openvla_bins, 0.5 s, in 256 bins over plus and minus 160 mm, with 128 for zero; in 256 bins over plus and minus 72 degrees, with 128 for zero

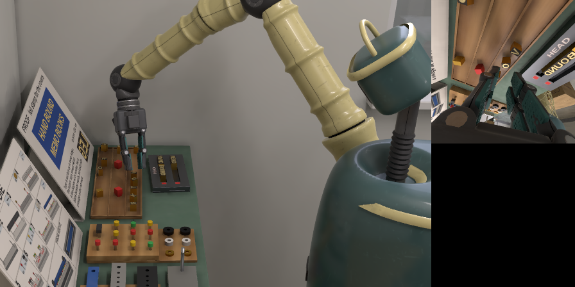R -222 54 1971, 11 99 -1, 94 -10 31, 24. Base. Camera 997, 5 -90 -43

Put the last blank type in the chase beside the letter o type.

70 155 79 128 116 123 55 128 128 128
